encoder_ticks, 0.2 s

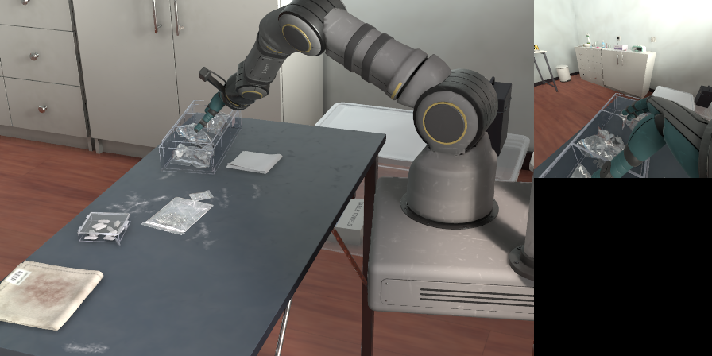R joints 20 60 -32 80 145 9 -59, 548 -426 72, 67 -3 -74, -5 -100 0, 81, tips 13 -17 100, 18 85 105, 3 86 105. Torso joints 514. Base. Camera 138 1190 754, 15 -88 -45, -99 -16 -3
2271,2730,1689,2960,3698,2149,1377,81,13,-17,100,18,85,105,3,86,105,514,0,0,2048

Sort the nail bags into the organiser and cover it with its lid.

2250,2783,1656,2931,3697,2163,1426,79,13,-9,104,18,81,105,3,83,105,514,0,0,2048
